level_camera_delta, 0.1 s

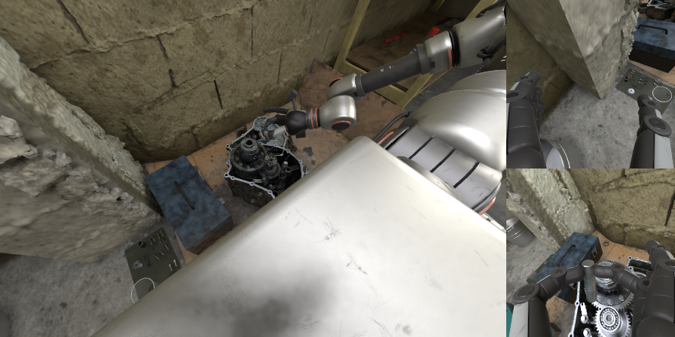R 35 449 440, -89 41 19, 29 20 94, 9, tips 0 -16 129, 23 78 145, 0 10 131, -23 87 142. L -717 420 -86, 7 60 80, 92 28 -29, 126, tips 0 76 145, 23 -74 147, 0 -74 147, -23 -74 147. Base. Camera 923, 0 85 52, 100 0 0

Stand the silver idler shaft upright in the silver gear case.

R550519501503493510491t500517488i500499500m500474478r500501499 L500500500 B500500500
